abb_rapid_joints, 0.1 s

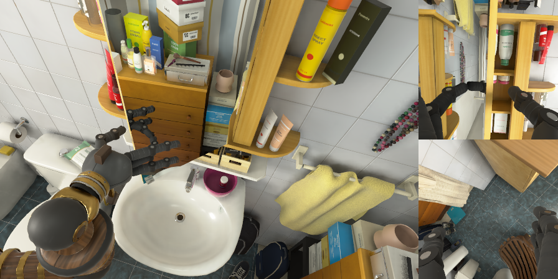R joints 21 117 135 -73 70 0, 419 -369 277, 41 -3 -91, -68 -67 -29, 126, tips 0 -75 145, 23 74 147, 0 74 147, -23 74 147. L joints 79 22 98 -67 -104 -87, 461 592 580, 1 98 -20, -100 2 3, 60, tips 0 39 145, 23 -103 129, 0 -39 147, -23 -100 131. Torso joints 647. Camera 679 291 999, -10 64 -76, 96 26 9
T_ROB_R: MoveAbsJ [21.0,116.9,134.5,-73.4,70.3,0.2], vmax, fine, tool0;
T_ROB_R: g_MoveTo 126.1;
T_ROB_R: Set_thumb [0.0,-75.3,145.1];
T_ROB_R: Set_index [23.0,73.6,146.7];
T_ROB_R: Set_middle [0.0,73.6,146.7];
T_ROB_R: Set_ring [-23.0,73.6,146.7];
T_ROB_L: MoveAbsJ [78.5,21.8,97.6,-66.7,-104.4,-87.1], vmax, fine, tool0;
T_ROB_L: g_MoveTo 60.3;
T_ROB_L: Set_thumb [0.0,39.4,144.8];
T_ROB_L: Set_index [23.0,-102.5,129.3];
T_ROB_L: Set_middle [0.0,-38.5,146.9];
T_ROB_L: Set_ring [-23.0,-100.4,131.2];
Set_torso [647.3];

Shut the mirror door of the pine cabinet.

T_ROB_R: MoveAbsJ [21.0,117.0,134.6,-73.3,70.2,0.3], vmax, fine, tool0;
T_ROB_L: MoveAbsJ [76.8,30.5,101.0,-59.6,-106.0,-88.7], vmax, fine, tool0;
T_ROB_L: g_MoveTo 60.1;
T_ROB_L: Set_thumb [0.0,40.1,145.5];
T_ROB_L: Set_index [23.0,-102.5,129.4];
T_ROB_L: Set_middle [0.0,-38.0,146.9];
T_ROB_L: Set_ring [-23.0,-103.4,128.2];
